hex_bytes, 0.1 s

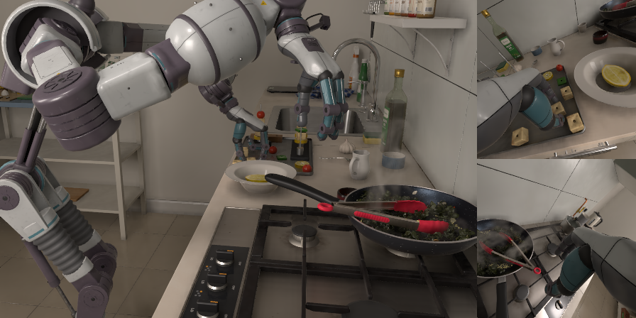R 148 211 846, -3 100 -2, 39 -1 -92, 76, tips 21 10 153, 30 106 155, 5 106 155. L 43 454 1367, 0 98 -18, -100 0 0, 18, tips 21 -32 153, 23 -87 155, 8 -54 93. Base. Camera 480, 0 32 95, 100 0 0

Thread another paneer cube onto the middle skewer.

8008008008008008005B7800800800800800800800800800803805805800800800E708017E78008078247FF800800800800800800
